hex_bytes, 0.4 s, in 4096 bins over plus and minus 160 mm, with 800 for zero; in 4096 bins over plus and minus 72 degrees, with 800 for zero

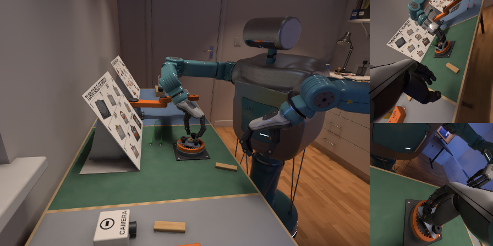R 52 369 788, 0 100 0, 89 0 -45, 26, tips 15 26 124, 24 67 125, 7 67 126. L 226 307 540, 0 100 0, 91 0 -42, 29, tips 15 -25 124, 24 -69 125, 6 -68 125. Base. Camera 440, 2 38 92, 100 -5 0

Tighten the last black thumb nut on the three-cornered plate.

8088058147FB8012ACBB2800800800800800800800800800800800800800800800B34800800800800800800800800800800800800
